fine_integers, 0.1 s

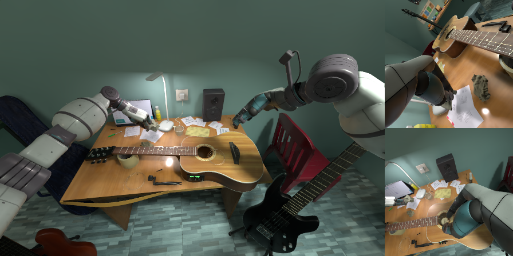R 607 -210 336, -1 73 -69, 85 -35 -39, 7, tips 22 39 154, 24 78 155, 8 54 93. L 891 200 101, 25 -18 -95, 30 95 -9, 0, tips 20 -49 154, 25 -64 155, 9 -56 78. Base. Head -6 40. Camera 225 -9 636, 76 -8 -64, -10 -99 0
60738,-20956,33600,-20716,-11744,-4881,696,2159,3871,15365,2351,7794,15538,839,5421,9300,89119,19967,10105,4220,28232,-2001,0,1986,-4854,15354,2498,-6444,15505,861,-5616,7815,0,0,0,-1002,7004

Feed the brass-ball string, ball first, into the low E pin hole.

60730,-20954,33606,-20705,-11742,-4887,745,2179,3872,15370,2342,7783,15538,838,5421,9312,89275,20590,9198,6435,27814,-1410,0,2332,-6694,14715,2778,-4746,14859,863,-5619,7806,1,6,2,-1013,7004
